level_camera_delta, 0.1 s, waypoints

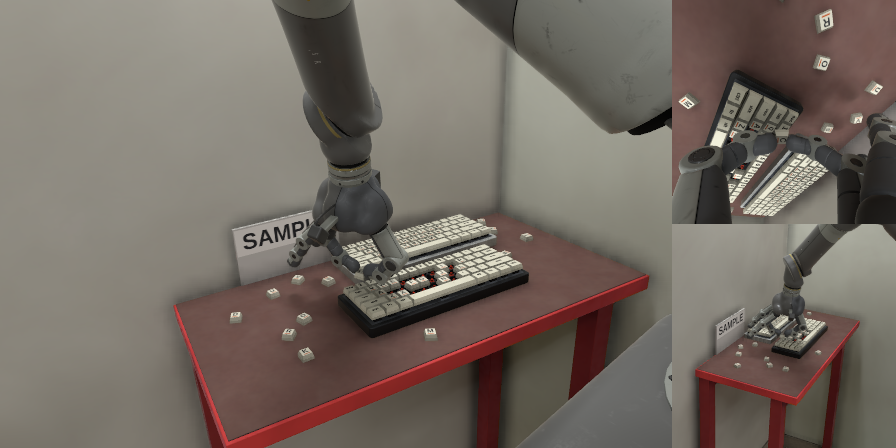R 9 382 725, 3 97 23, -80 -11 58, 10, tips 0 -20 158, 30 111 167, 0 13 160, -30 111 167. Camera 443, -3 38 92, 100 8 0

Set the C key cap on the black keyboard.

R568504483500548500490t500501499i500500500m500498499r500500500
